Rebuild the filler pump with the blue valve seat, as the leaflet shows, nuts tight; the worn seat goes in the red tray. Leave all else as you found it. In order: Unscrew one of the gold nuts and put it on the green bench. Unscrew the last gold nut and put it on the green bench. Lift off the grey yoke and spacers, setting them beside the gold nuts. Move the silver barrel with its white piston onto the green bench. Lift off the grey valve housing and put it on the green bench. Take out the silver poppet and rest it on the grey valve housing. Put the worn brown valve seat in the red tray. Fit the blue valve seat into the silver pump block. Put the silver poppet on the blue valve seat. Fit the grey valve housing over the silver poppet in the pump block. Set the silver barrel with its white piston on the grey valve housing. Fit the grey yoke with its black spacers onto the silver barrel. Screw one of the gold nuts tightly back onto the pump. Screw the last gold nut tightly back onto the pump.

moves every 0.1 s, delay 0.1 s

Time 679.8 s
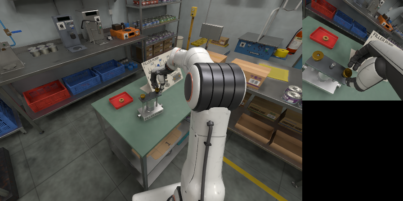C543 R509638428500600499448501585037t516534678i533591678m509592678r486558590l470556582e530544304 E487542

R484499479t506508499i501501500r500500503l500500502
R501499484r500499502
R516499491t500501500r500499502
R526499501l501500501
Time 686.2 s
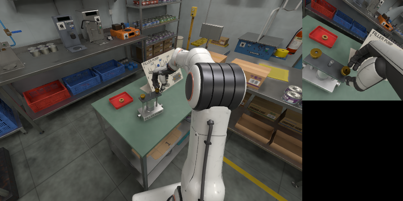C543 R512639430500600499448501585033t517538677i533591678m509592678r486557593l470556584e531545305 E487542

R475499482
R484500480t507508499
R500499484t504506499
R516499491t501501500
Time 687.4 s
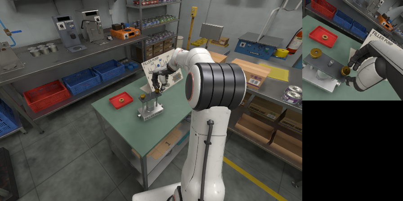C543 R512639430500600499448501585033t518537677i534591678m509592678r486557593l470556584e531545305 E487542

R475499482t504503500
R484500480t506509499i500501500
R501499484
R516499491t500501500
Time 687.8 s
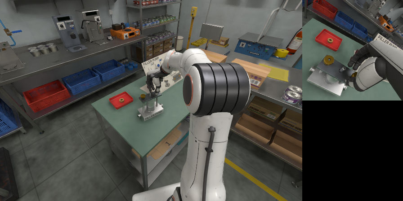C543 R505639423500600500448500585031t522541676i534593678m509593678r486557593l470556584e530543301 E487542

R526499501
R530499510
R527500515m499491498
R518501518m500492498
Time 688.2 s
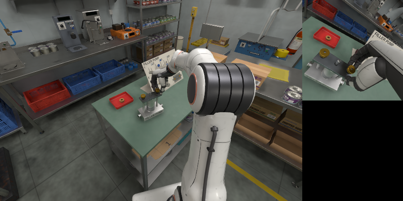C543 R516638426500600500447500585035t522541676i535600679m509594678r486557593l470556584e533544302 E487542

R502500514i498491499m500498500
R486499507m500501500
R475499497i500499500
R472500488i501501500
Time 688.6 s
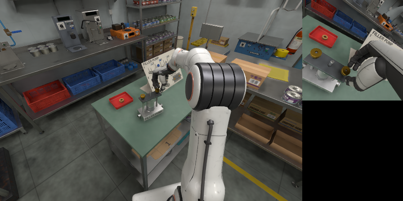C543 R513639430500600499448501585031t520540677i533591678m509592678r486557593l470556584e532546306 E487542

R475499482
R483499480t507508499i500501500
R501499484t503506499
R517499491t501501500
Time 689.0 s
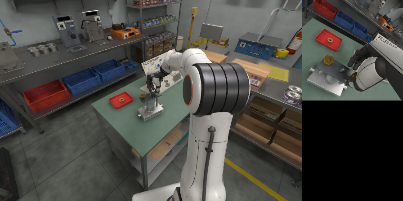C543 R505639424500600500448500585031t522540676i534592678m509593678r486557593l470556584e530543301 E487542

R526499501t499500500
R530500510t499499500
R527500515m500491498
R518500518m500492498
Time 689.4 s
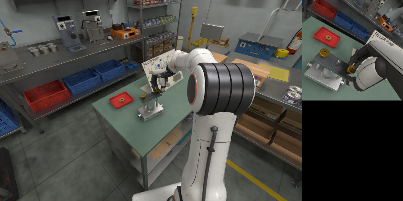C543 R514639425500600500447500585035t522541676i535599679m509595678r486557593l470556584e532543301 E487542

R509500514i499492498m500498499
R503500506i499495499m500501500
Ri500499500
hold
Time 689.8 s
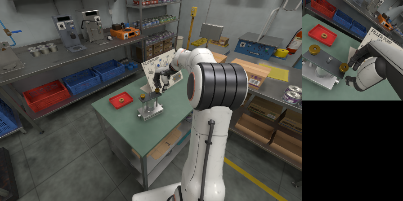C543 R518639430500600499448500585030t522541676i533591678m509592677r486557593l470556584e533546306 E487542

Ri500501500
R494499500i500501500
R483498500
R475498496
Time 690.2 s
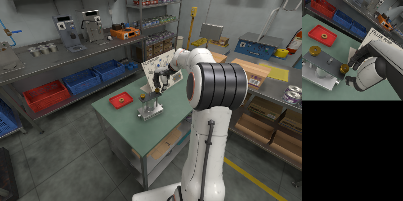C543 R514639430500600500448500585031t522540676i533592678m509592678r486557593l470556584e532545306 E487542

R472499488
R475499481
R484499479t507509499
R501499484t503506499
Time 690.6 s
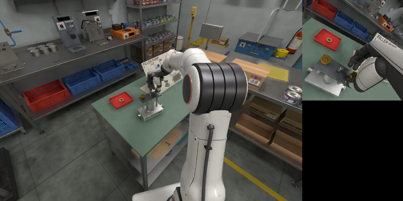C543 R505639424500600500448500585032t521540676i533592678m509592678r486557593l470556584e530543300 E487542

R516499491t500501500
R526499501
R531500511500500500500
R527501516m499492498
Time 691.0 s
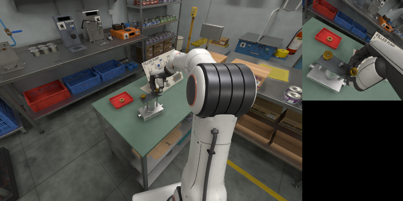C543 R513638425500600500447500585035t522541676i535596679m510598679r486557593l470556584e532543301 E487542

R517501517m499492498
R502500513i499492499m500498500
R487499507i499495499m500501500
R476499498i500499500
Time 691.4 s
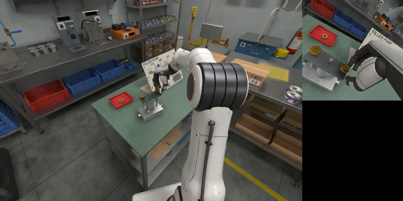C543 R514639430500600500448500585030t521540676i534592678m509591678r486557593l470556584e532545306 E487542

R472499488i500501500
R475499481
R483500479t507508499
R500500484t504506499
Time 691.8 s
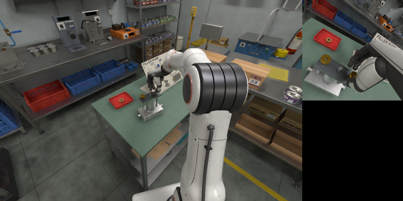C543 R506639425500600500448500585033t520539677i534592678m509593678r486557593l470556584e530544302 E487542

R516499491t501501500
R526499501
R531499511t499499500
R527500516m499491498
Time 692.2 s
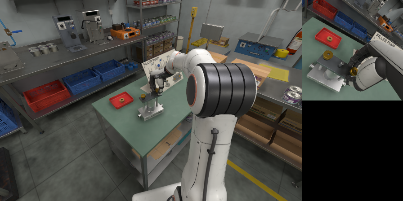C543 R512639424500600501447500585035t522541676i534593678m510600680r486557593l470556584e531542299 E487542

R518500518m499491498
R503500514i498492498m500498499
R487500507i499495499m500501500
R475499497i500499500
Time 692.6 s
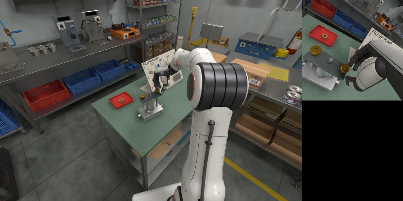C543 R515639430500600500448500585030t522541676i533592678m509591677r486557593l470556584e532545305 E487542

R471499488
R475499482i500501500
R484499480t508508499i500501500
R501499488500497500500t504507499
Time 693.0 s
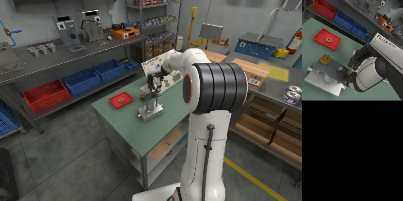C543 R505639425500600500448500585033t521538676i533592678m509592678r486557593l470556584e530544302 E487542

R517499503500491500500t500501500
R520500511500486501500t499503500i500496500m500496500
R512500507499483501500
R503500501500486500500t499499500i500496500m500495500
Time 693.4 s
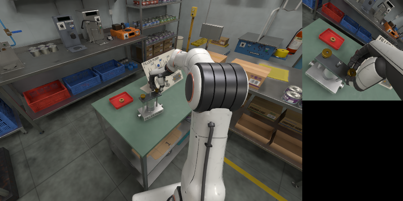C543 R511639426500600500433500574027t522541676i533590678m509590678r486557593l470556584e532546306 E487542

R500499499500493500500t499498500i500496500m501500500
Ri500496500m500501500
Ri500496500
Rt500508499i500497499m499496499
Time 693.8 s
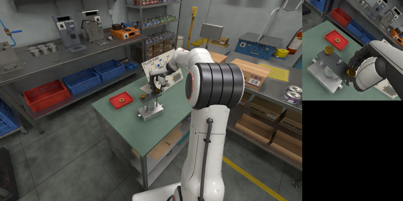C543 R511639426501600500428500570028t522539677i534586678m509590678r486557593l470556584e533546308 E487542

Rt501523494i498491497m499489496r500501497l500500497
Rt502525493i498489496m500488495r500500496l501500496
Rt502526492i498488496m500488495r500500496l501501496
Rt503532488i497484494m500485493r500500496l501501496
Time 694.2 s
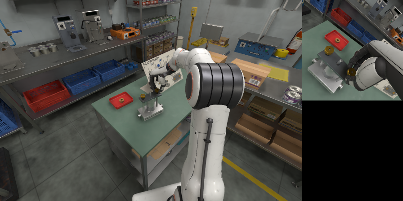C543 R511639426500600500428500570023t522543676i534585678m509588677r486557590l470556581e533546308 E487542

R500499499500506500500r500500496
R500499499500512500500t503533488i497483494m499483493r500501496l500501497
R500499500501515500500t503533488r500501496l500501497
R500499500501516500500t504534488m499482493r500501496l500501497
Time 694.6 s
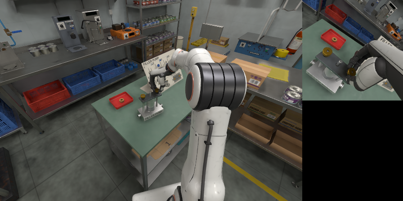C543 R511639426500600500437500578022t520543676i534584677m509588677r486558585l470557577e532545306 E487542

R501499500500515499500t506538486i497483494m499481492r499501496l500501497
R501499500500515499500t508542483i496481493m498478490r499501497l500501497
R501499500500515499500t510546480i496479491m498475488r499502498l500501498
R501499500500516499500r500502498
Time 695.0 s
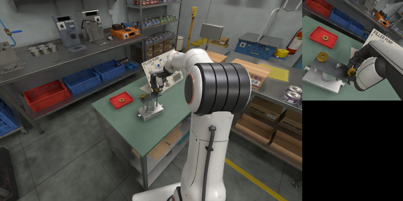C543 R510639426500600500456500590021t518544676i534583677m509588678r486559581l469559573e531543302 E487542

R502499500500516499500t511546480
R501499499501515499500t511542483i495483493m498478490r500502499
R502499499501515499500t512546480i494481492m498475488
R502499500500516500500
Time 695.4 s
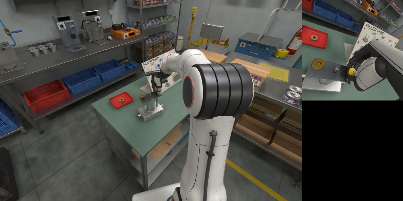C543 R510639426500600500478500597020t517544676i535582677m509588678r486561580l469559572e529542298 E487542

R502499500500516500500t513546480i496479491
R502499500500515499500
R502499499500512499500
R502499499500508499500
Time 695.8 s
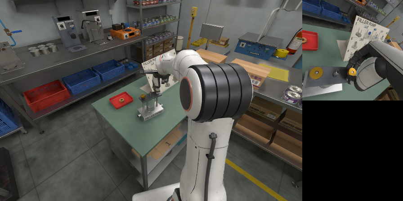C543 R510639427500600500499500600020t518544676i535581677m510588678r486561580l469559572e527541297 E487542

R502499499500506500500
R502499499500506500500t514546480i494481492
R502499499499506500500
R503499499499506500500
